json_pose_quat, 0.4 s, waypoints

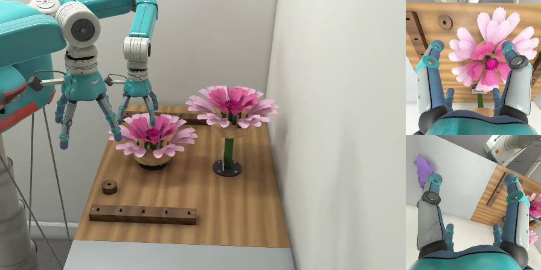R 512 -152 447, 0 0 -100, 0 100 0, 126, tips 0 -73 123, 72 0 123, 0 72 123, -72 0 123. L 349 287 223, -2 1 -100, -94 34 2, 124, tips 0 68 123, 69 0 124, 0 -69 123, -69 0 123. Base. Camera 1065 -817 946, -35 78 -52, 90 43 4
{"right": {"position": [0.512, -0.152, 0.447], "rotation": [0.001, 0.000, -1.000, 0.000], "gripper": 0.126, "thumb": [0.000, -0.073, 0.123], "index": [0.072, 0.000, 0.123], "middle": [0.000, 0.072, 0.123], "ring": [-0.072, 0.000, 0.123]}, "left": {"position": [0.349, 0.287, 0.223], "rotation": [0.007, 0.574, -0.819, -0.008], "gripper": 0.124, "thumb": [0.000, 0.068, 0.123], "index": [0.069, 0.000, 0.124], "middle": [0.000, -0.069, 0.123], "ring": [-0.069, 0.000, 0.123]}, "base": [0.000, 0.000, 0.000]}

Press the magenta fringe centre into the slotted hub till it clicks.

{"left": {"position": [0.344, 0.225, 0.251], "gripper": 0.126, "thumb": [0.000, 0.073, 0.123], "index": [0.073, 0.000, 0.123], "middle": [0.000, -0.073, 0.123], "ring": [-0.073, 0.000, 0.123]}}
